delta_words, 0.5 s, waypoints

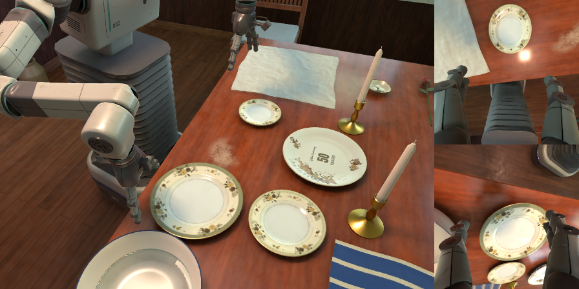R -177 614 475, 10 98 17, 10 -18 98, 126, tips 0 -75 146, 12 74 147, -12 74 147. L 83 507 939, 0 100 0, -53 0 -85, 126, tips 0 75 145, 12 -74 147, -12 -74 147. Camera 714, 0 70 72, 100 0 0

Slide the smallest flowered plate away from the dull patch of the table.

R right 122 up 51 away 33 tipnear 11 ccw 24 tipleft 3 L up 1 tipaway 0
